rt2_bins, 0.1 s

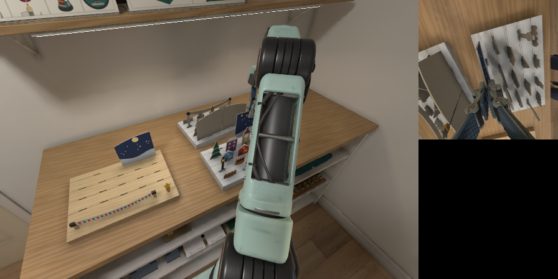R 506 -357 179, 0 17 -99, -100 -1 0, 2. Base. Head -27 43. Camera -6 98 636, 66 -33 -68, -45 -89 0

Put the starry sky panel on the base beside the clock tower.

0 127 128 126 128 128 128 255 128 128 128 128 128
